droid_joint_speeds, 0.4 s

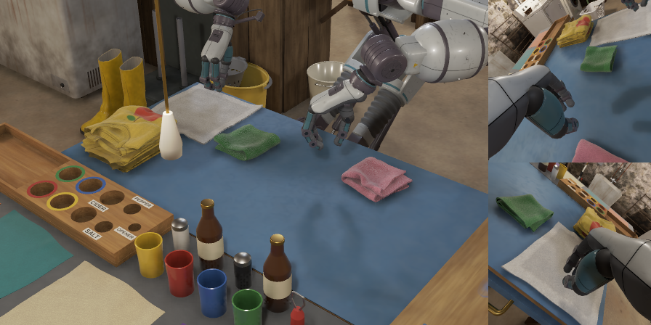R joints 118 41 -83 133 52 -83 71, 607 4 866, 0 0 -100, 94 35 1, 5, tips 21 46 152, 30 72 154, 6 72 154. L joints 61 91 -21 109 106 -60 -23, 633 494 911, -1 1 -100, -78 62 1, 26, tips 22 -35 153, 30 -81 154, 6 -81 154. Torso joints 288. Base. Camera 1669 1528 1805, -50 -67 -55, -79 62 -3

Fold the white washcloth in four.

[-0.04, 0.01, -0.02, 0.00, -0.05, 0.02, 0.00, 0.96, 0.000, 0.000, 0.001, -0.001, -0.001, 0.002, 0.001, 0.000, 0.001, 0.27, -0.43, -0.05, 0.29, -0.86, -0.27, 1.08, 0.78, 0.000, 0.000, 0.000, 0.000, 0.000, 0.000, 0.000, 0.000, 0.000, 0.006, 0.000, 0.000, 0.000]
